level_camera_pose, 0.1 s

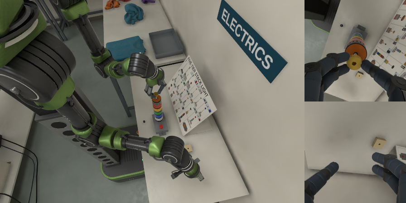R 116 776 159, 26 94 22, -53 -5 85, 56, tips 0 -37 145, 12 37 147, -12 36 147. L -41 639 480, -4 100 -2, 86 4 52, 18, tips 0 18 145, 12 -18 147, -12 -16 147. Base. Camera 947, -8 83 56, 100 9 0
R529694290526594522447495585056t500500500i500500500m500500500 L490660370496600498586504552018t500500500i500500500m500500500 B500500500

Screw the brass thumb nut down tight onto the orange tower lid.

R529694290526594522447495585057t500501500 L490662370496600498586504552003t500496499i500504499m500503499
